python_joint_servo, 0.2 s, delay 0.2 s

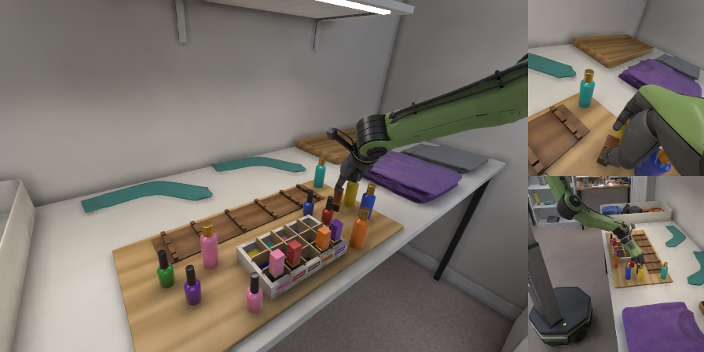R joints -16 42 72 -57 123, 292 -596 95, 27 -9 -96, -29 -96 1, 17, tips 15 24 124, 15 70 125, 6 43 74, -10 40 66. Torso joints 920. Base. Camera 340 46 418, 24 -86 -45, -96 -28 3
arm.servo_j([-0.276, 0.732, 1.253, -1.002, 2.155])
arm.gripper.move(0.017)
arm.move_thumb(0.015, 0.024, 0.124)
arm.move_index(0.015, 0.070, 0.125)
arm.move_middle(0.006, 0.043, 0.074)
arm.move_ring(-0.010, 0.040, 0.066)
torso.move(0.920)
base.move(0.000, 0.000, 0.000)

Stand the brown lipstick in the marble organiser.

arm.servo_j([-0.213, 0.698, 1.164, -0.990, 2.079])
arm.gripper.move(0.018)
arm.move_middle(0.006, 0.043, 0.075)
